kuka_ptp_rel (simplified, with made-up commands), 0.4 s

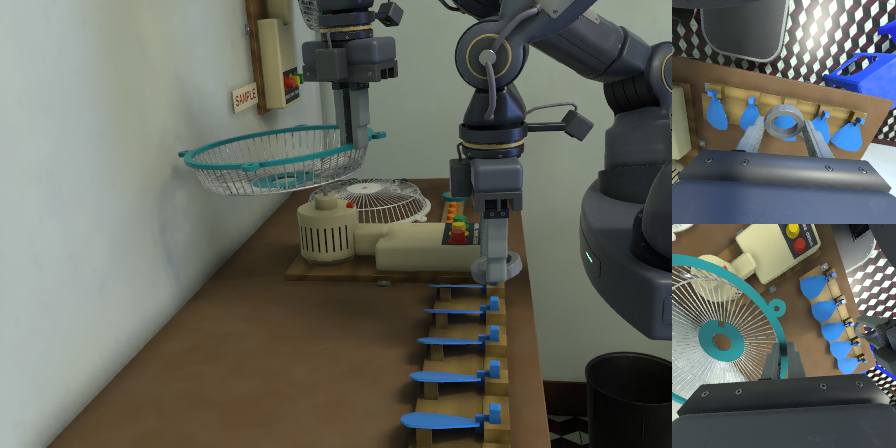R joints -33 68 42 40 -49 98 -6, 482 183 240, 0 0 -100, -91 42 0, 9. L joints -8 4 -20 128 -25 47 12, 312 291 121, 0 0 -100, -11 99 0, 54. Torso joints 469. Base. Camera 311 1009 407, 23 -92 -31, -97 -21 -8

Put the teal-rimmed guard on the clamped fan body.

R: PTP_REL {A1 1.00, A2 -1.64, A3 -2.57, A4 -0.60, A5 1.92, A6 0.22, A7 13.44}
R: GRIP(0.0)
L: GRIP(48.2)
